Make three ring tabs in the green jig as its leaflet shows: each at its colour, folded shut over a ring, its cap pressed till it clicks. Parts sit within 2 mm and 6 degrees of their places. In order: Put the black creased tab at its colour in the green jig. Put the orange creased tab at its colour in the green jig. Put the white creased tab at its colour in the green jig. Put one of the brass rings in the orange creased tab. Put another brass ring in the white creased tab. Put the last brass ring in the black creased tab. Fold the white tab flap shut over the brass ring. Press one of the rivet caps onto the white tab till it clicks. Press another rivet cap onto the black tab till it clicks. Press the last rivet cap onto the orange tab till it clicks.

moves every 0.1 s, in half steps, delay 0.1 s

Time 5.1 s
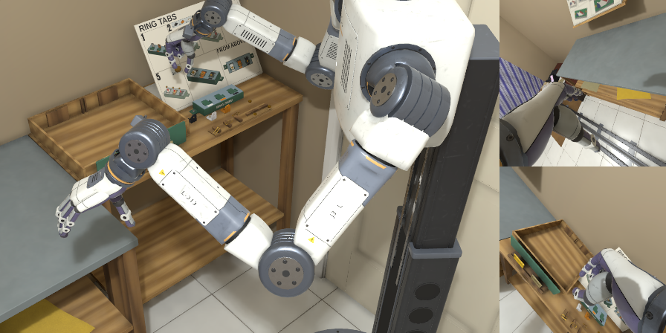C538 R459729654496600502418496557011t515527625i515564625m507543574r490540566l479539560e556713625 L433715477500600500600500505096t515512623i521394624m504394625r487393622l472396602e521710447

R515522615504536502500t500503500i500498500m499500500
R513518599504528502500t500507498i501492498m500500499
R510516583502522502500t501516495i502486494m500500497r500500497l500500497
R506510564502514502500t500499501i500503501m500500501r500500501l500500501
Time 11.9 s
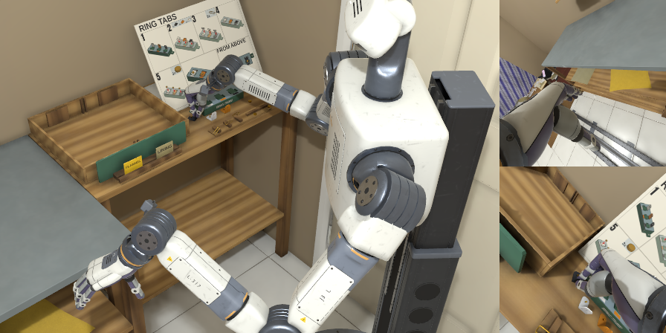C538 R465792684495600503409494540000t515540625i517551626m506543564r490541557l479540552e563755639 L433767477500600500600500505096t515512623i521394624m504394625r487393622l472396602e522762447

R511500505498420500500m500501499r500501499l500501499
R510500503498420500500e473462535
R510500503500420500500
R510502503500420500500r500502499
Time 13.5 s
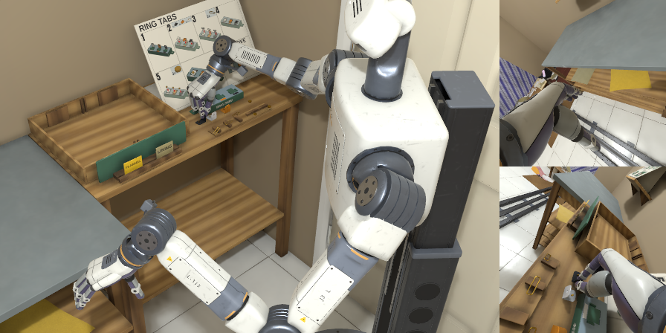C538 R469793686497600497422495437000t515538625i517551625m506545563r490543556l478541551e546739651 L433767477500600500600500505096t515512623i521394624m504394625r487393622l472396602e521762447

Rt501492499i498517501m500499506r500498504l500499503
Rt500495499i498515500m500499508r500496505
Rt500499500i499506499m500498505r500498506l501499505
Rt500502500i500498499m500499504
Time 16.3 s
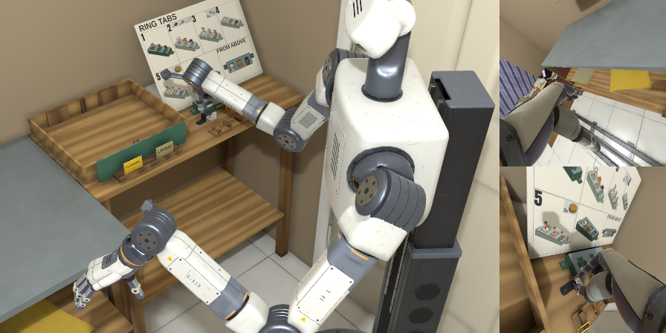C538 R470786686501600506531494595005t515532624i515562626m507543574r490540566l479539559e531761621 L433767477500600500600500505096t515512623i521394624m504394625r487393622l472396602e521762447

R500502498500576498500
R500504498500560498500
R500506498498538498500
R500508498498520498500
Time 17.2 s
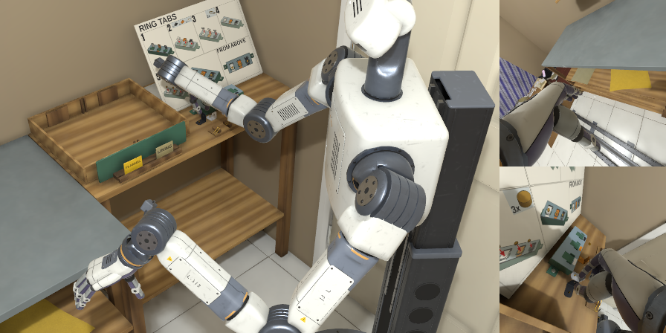C538 R470788685505600504575494566005t515532624i515562626m507543574r490540566l479539559e517754620 L433767477500600500600500505096t515512623i521394624m504394625r487393622l472396602e522762447

R502526502
R502530500
R500524500
R500512500
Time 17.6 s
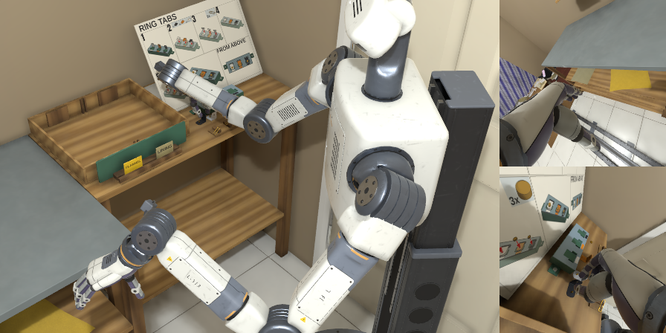C538 R470792686505600504575493565005t515532624i515562626m507543574r490540566l479539559e517754619 L433767477500600500600500505096t515512623i521394624m504394625r487393622l472396602e522762447

R500504500
hold
hold
Rt500504500i501494500
hold
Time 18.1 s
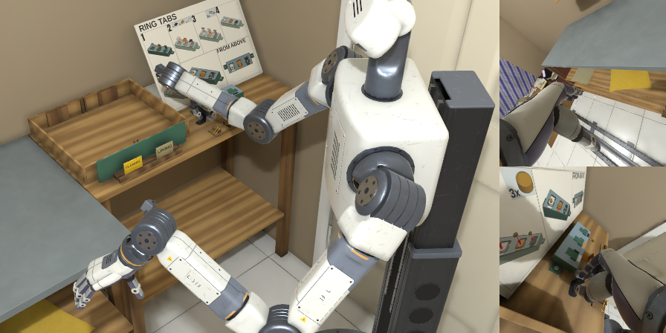C538 R470793686505600504575494566005t515532624i515561626m507543574r490540566l479539559e517754619 L433767477500600500600500505096t515512623i521394624m504394625r487393622l472396602e522762447

Rt500504500i501493499
Rt500504500i501493499
Rt500504500
hold
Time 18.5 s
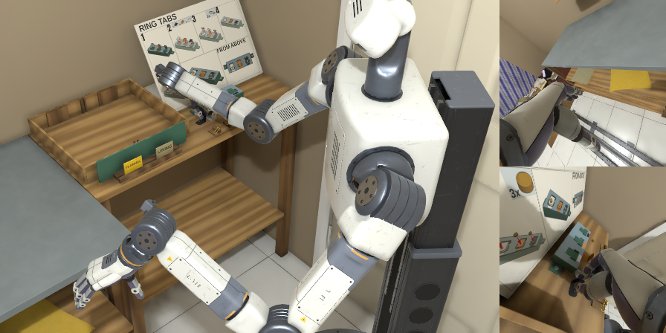C538 R470793686505600504575494566000t515538624i517553625m507543574r490540566l479539559e517754619 L433767477500600500600500505096t515512623i521394624m504394625r487393622l472396602e522762447

Rt500501500i500499500
Rt500504499i500496499r500500499
Rt500508497i501492497m500500497r500500497l500500498
Rt501508497
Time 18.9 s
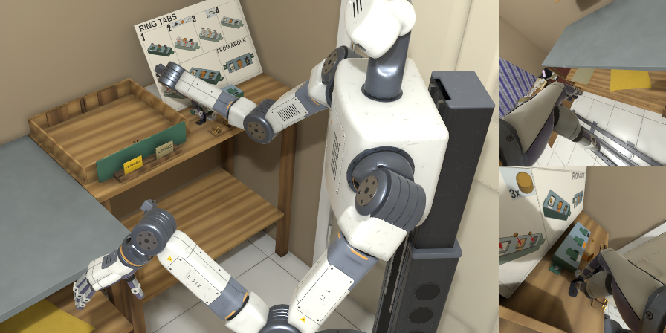C538 R470793686505600504575494566000t515539624i517552626m507543574r490540565l479539559e517754619 L433767477500600500600500505096t515512623i521394624m504394625r487393622l472396602e522762447

Rt501509497i502491497m500500497r500500497l501500497
R500498500m500500497r500500497l501501497
R500486500500498500500t501508498m500500497
R500470502502492500500i501492497m500500497r499500497l500500498
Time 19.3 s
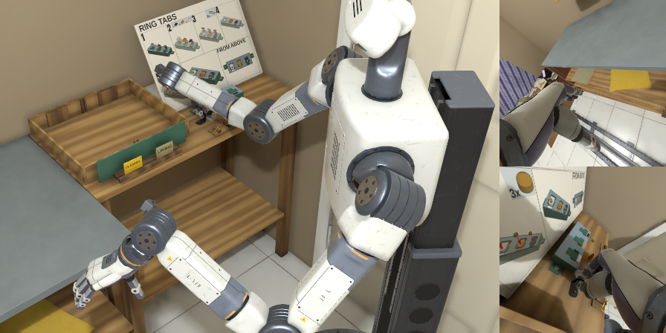C538 R470793686505600504575494566000t515540624i518551625m507543570r491540562l479539556e517754619 L433767477500600500600500505096t515512623i521394624m504394625r487393622l472396602e522762447

R505450510502476500500m500500497r499500497l500500498
R512440519504458500500
R526450540504440500500m500500497r500501497l500501498
R536470559506428499500
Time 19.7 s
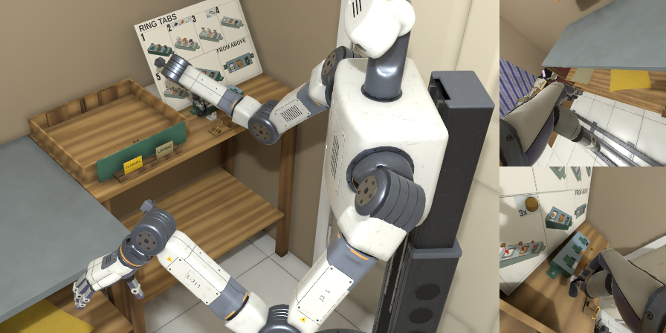C538 R471783688504600507560492580000t515540624i517551625m507543566r490540559l479540553e526758623 L433767477500600500600500505096t515512623i521394624m504394625r487393622l472396602e522762447

R541486570506420499500e617520545
R539496571508418501500m500501498r500501499l500501499e623512545
R539500571508418501500
R539500571506420501500
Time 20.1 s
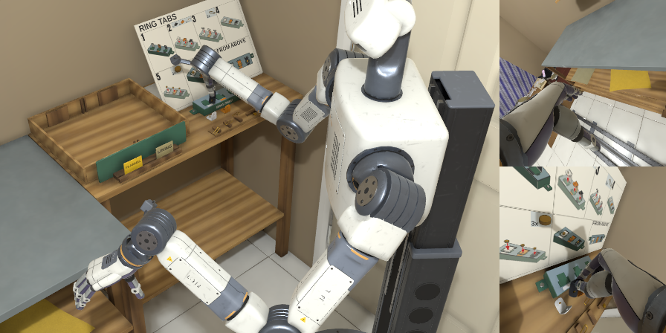C538 R479781702499599512509488599000t515540624i517551625m507544564r490541557l478541552e549760632 L433767477500600500600500505096t515512623i521394624m504394625r487393622l472396602e521762447

R541500572506422501500m500501499r500502499l500501499
R541502572506428501500
R536506565506442501500
R529508555504460504500
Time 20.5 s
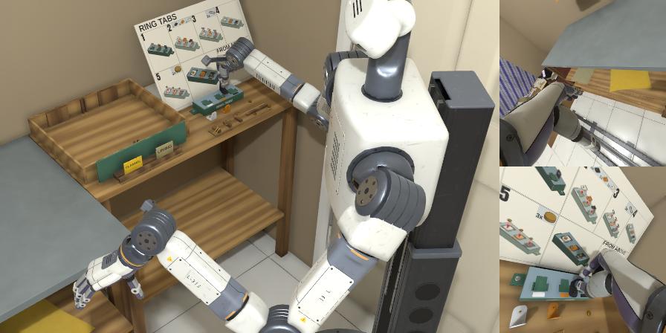C538 R486781717493599514458484589000t515540624i517551625m507545562r490543556l478542551e566754640 L433767477500600500600500505096t515512623i521394624m504394625r487393622l472396602e521762447

R519516534502476502500
R512518517500488502500
R505514506
hold
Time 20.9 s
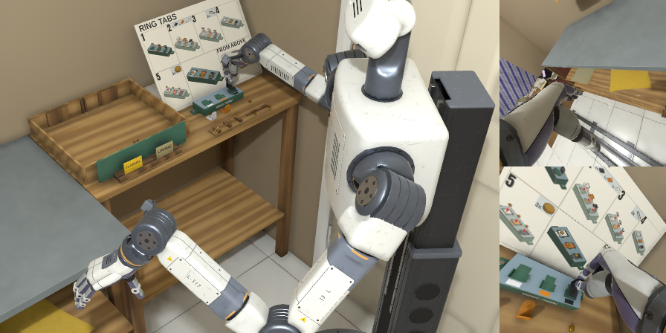C538 R490783723489598514444482581000t515540624i517551625m507545562r490543556l478542551e570752642 L433767477500600500600500505096t515512623i521394624m504394625r487393622l472396602e521762447

R500502500500500500500
hold
hold
R500506500502504500500
R500512500504510502500
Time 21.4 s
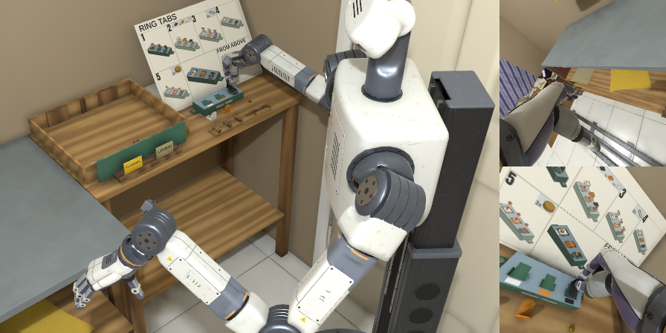C538 R490784723489598514444482581000t515540624i517551625m507545562r490543556l478542551e570752641 L433767477500600500600500505096t515512623i521394624m504394625r487393622l472396602e521762447

R500514500
R498510500t502508497
R500506500498500496500
R500504500495500494500
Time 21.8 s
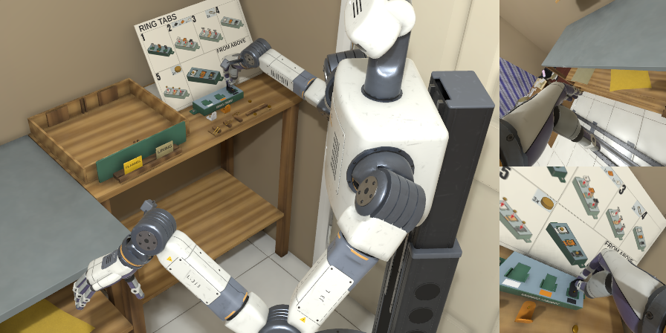C538 R490786723489598516448481583000t515540624i517551625m507545562r490543556l478542551e569754640 L433767477500600500600500505096t515512623i521394624m504394625r487393622l472396602e521762447

R498502502493500493500
R498504502491500493500
R498502502493500495500
hold
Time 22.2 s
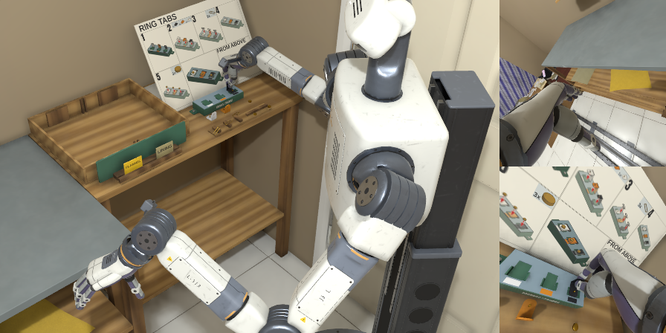C538 R490787723494599511447487584000t516539624i517551625m507545562r490543556l478542551e567752642 L433767477500600500600500505096t515512623i521394624m504394625r487393622l472396602e521762447

hold
hold
hold
Rt501504499i500496499
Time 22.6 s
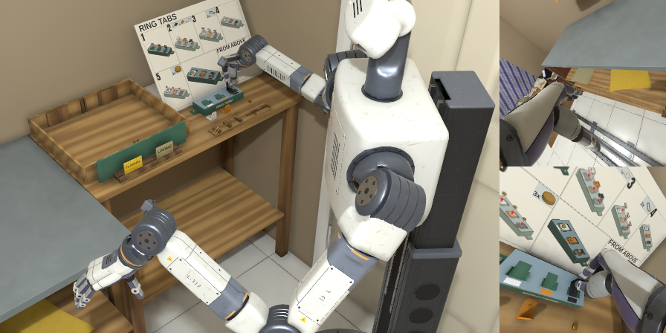C538 R490787723495599511447488584000t516540624i517551625m507545562r490543556l478542551e566751643 L433767477500600500600500505096t515512623i521394624m504394625r487393622l472396602e521762447

Rt500499500i500499500
Rt500498500i500502500
Rt500496500i500505500
Rt500493500i498513501m500499503r500499502l500499501
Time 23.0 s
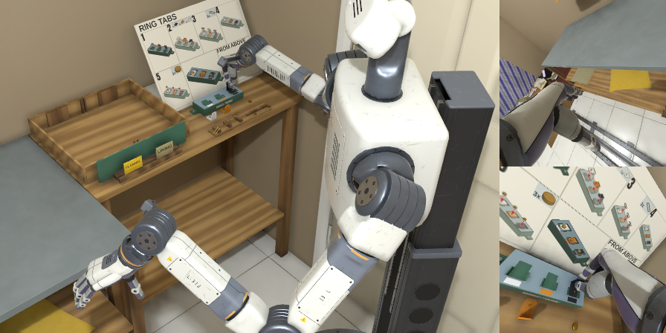C538 R490787723494599511447488584000t515537624i517551625m507545562r490543556l478542551e566751643 L433767477500600500600500505096t515512623i521394624m504394625r487393622l472396602e521762447

Rt500492500i498517501m500499506r500496504l501497503
Rt500496500i498512500m500500507r500499505l501498506
Rt499500500i500502499m500499506r500499503l500499504
Rt500502500i500497499m499501504r499501505l500500502
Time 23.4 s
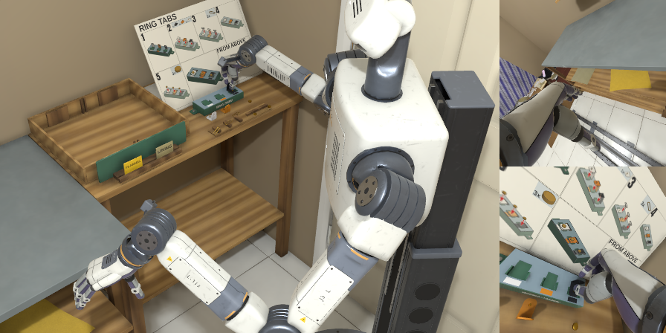C538 R490787723495599511447488584009t515530624i515565626m507544569r490541560l479540555e567751643 L433767477500600500600500505096t515512623i521394624m504394625r487393622l472396602e521762447

Ri500496499m500500502l500500502
R500490498m500500502
R499474494m500500502r500500502
R499464472500498500500l500500502
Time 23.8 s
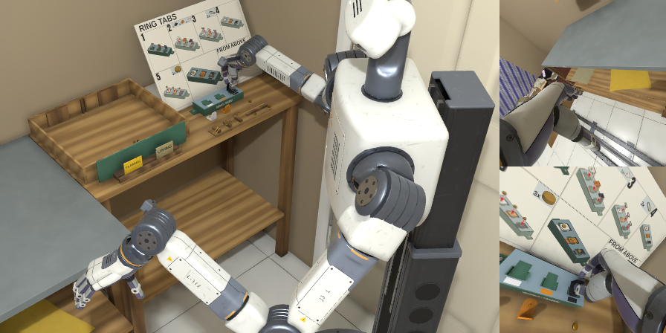C538 R490786723495599511447488584006t515532624i515562625m507544572r490541564l478540557e567751643 L433767477500600500600500505096t515512623i521394624m504394625r487393622l472396602e521762447

R498468440498496500500m500500502e527508489
R498484414496492498500r500499501l501500501
R497496404494490497500
R498512414494490497500l501499501
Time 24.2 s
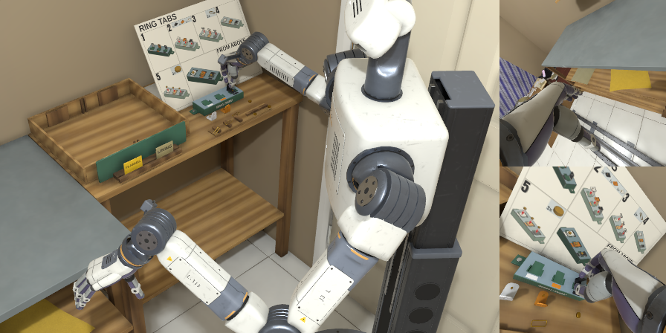C538 R489781710495599509444489582005t515532624i515561625m507544574r490541566l478540559e573754639 L433767477500600500600500505096t515512623i521394624m504394625r487393622l472396602e521762447

R498528434494492499500
R498536458496494498500
R498532482
R499522494498498500500
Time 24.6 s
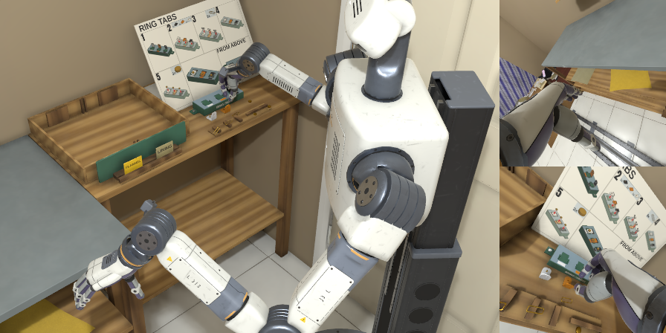C538 R489786698496600506440492579005t515532624i515561625m507544574r490540566l479539560e576758634 L433767477500600500600500505096t515512623i521394624m504394625r487393622l472396602e521762447

R500512500
hold
hold
R500500500
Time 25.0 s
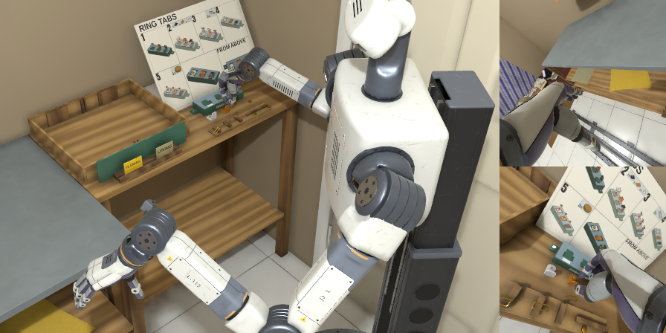C538 R489788698495600505439493579005t515532624i515561625m507544574r490540566l479539560e576758634 L433767477500600500600500505096t515512623i521394624m504394625r487393622l472396602e521762447

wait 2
R500514500
R500526500
R500530500
R500522500
hold
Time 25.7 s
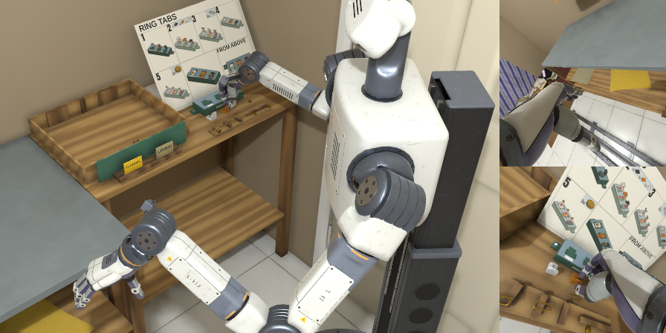C538 R489792698495600505439493579005t515532624i515561625m507544574r490540566l479539560e576759633 L433767477500600500600500505096t515512623i521394624m504394625r487393622l472396602e521762447

hold
R500500500
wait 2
Rt500505500i501496500
hold
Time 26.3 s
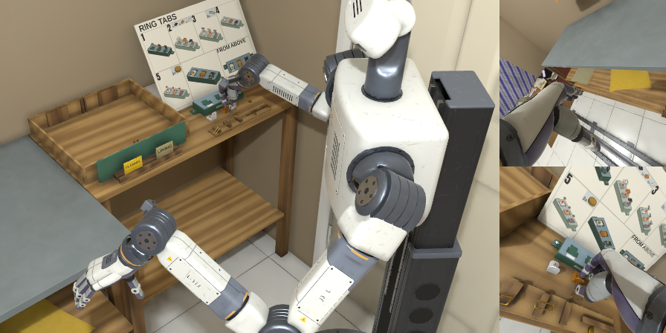C538 R489793698495600505439493579005t515532624i515561625m507544574r490540566l479539560e576759632 L433767477500600500600500505096t515512623i521394624m504394625r487393622l472396602e521762447

Rt500505500i501495500
Rt500505500i500495500
Rt500504500
Rt500504500i500495500
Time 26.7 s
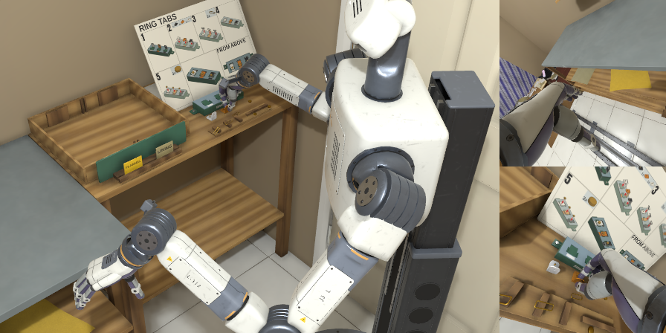C538 R489793698495600505439493579000t515539624i516555626m507544574r490540566l479539560e576759632 L433767477500600500600500505096t515512623i521394624m504394625r487393622l472396602e521762447

Rt500502499i500497499
Rt500506498i501493498m500500498r500500498l500501498
Rt500508497i501493497m500500497r500500497l501500497
Rt501508497m500500497
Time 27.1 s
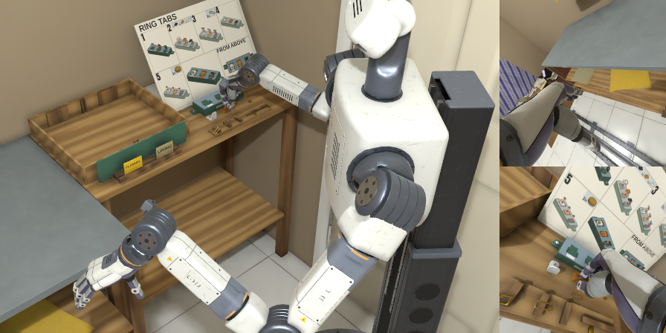C538 R489793698495600505439493579000t515540624i516553626m507544573r490540565l479539559e576759632 L433767477500600500600500505096t515512623i521394624m504394625r487393622l472396602e521762447

Ri501493497m500500497r500500497l501500497
Rm500500497r500500497
R500494500500496500500m500500497l500500498
R500488502500488500500t501508498m500500497r500500497l500500498
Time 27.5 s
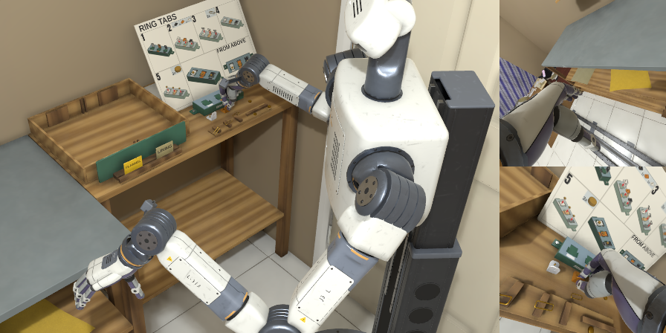C538 R489793698495600505439493579000t515541624i516553625m507544569r490540561l479539555e576759633 L433767477500600500600500505096t515512623i521394624m504394625r487393622l472396602e521762447

R502488504500468500500i501492498m500500497l500501498
R505494506500450500500m500500497r500501497l501501498
R507498507500434500500
R505498510500424500500m500500497r500501498l500501498
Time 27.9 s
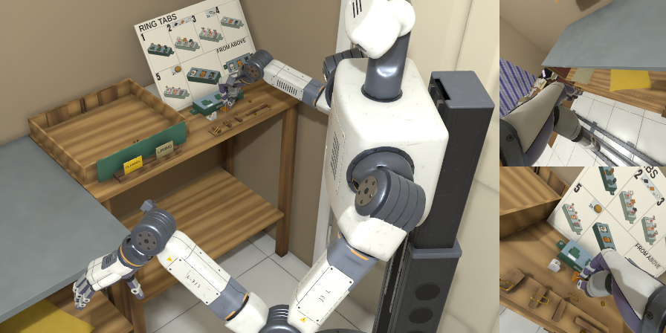C538 R489792698495600504421493561000t515541624i516553626m507544566r490540559l479540553e581752639 L433767477500600500600500505096t515512623i521394624m504394625r487393622l472396602e521762447

R505498510498420502500
R503498508498420502500e478462540
R503500508498418502500i501492497m500501499r500501499l500501499
R503502508500418502500
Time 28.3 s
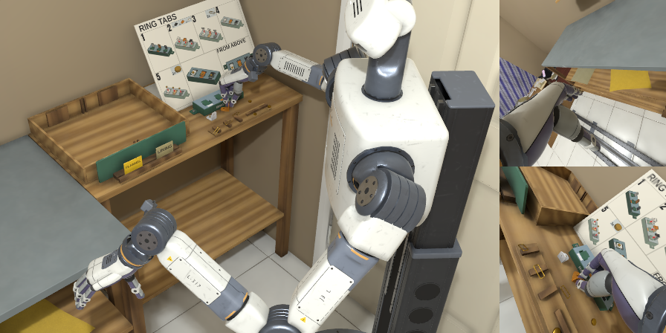C538 R490792700493600500401493511000t515541624i516552626m507544563r490541557l478541551e578744648 L434767477500600500600500505096t515512623i521394624m504394625r487393622l472396602e521762447

R503504506500426502500
R502506504500438500500r499502499
R502506504500458500500
R502508502500476500500
